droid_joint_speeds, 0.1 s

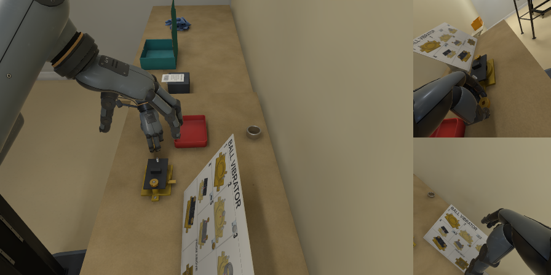R joints 75 73 -30 112 -101 101 -129, 483 -148 473, 0 0 -100, 100 0 0, 96, tips 17 -13 122, 29 106 123, 6 107 125, -18 107 121. L joints 5 71 -29 119 87 -49 -44, 437 245 44, 0 -1 -100, -33 94 -1, 20, tips 16 -29 123, 25 -66 124, 6 -64 124, -14 -43 56. Torso joints 753. Base. Camera 553 -529 778, 9 73 -68, 99 -12 -1

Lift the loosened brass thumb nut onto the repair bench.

[0.00, 0.00, 0.00, 0.00, 0.00, 0.00, 0.00, 0.00, 0.000, 0.000, 0.000, 0.000, 0.000, 0.000, 0.000, 0.000, 0.000, 0.000, 0.000, 0.000, 0.01, -0.13, -0.11, -0.15, -0.08, 0.05, -0.10, 0.95, 0.000, 0.000, 0.000, 0.000, 0.000, 0.000, 0.000, 0.000, 0.000, 0.000, 0.000, 0.000, 0.000, 0.000, 0.000, 0.00]
